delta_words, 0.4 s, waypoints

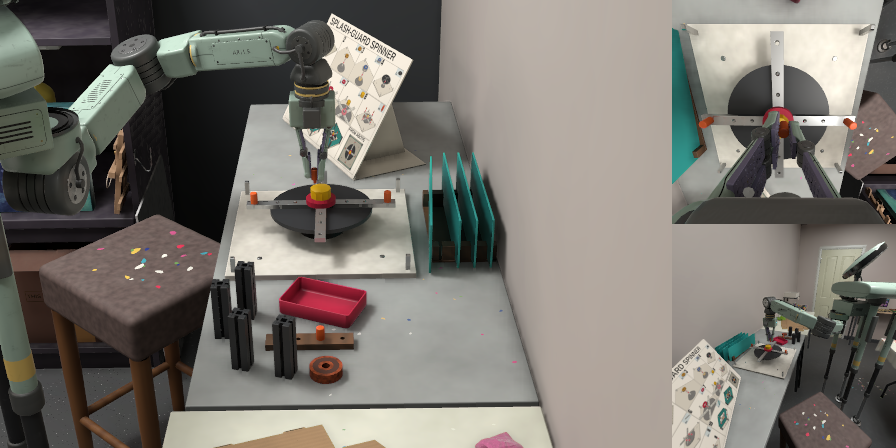R -55 766 1660, 0 100 -1, -100 0 0, 11. Base. Camera 908, -1 47 88, 100 2 0

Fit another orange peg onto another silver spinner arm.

R right 9 up 12 away 118 tipaway 0 close 11 B500500500
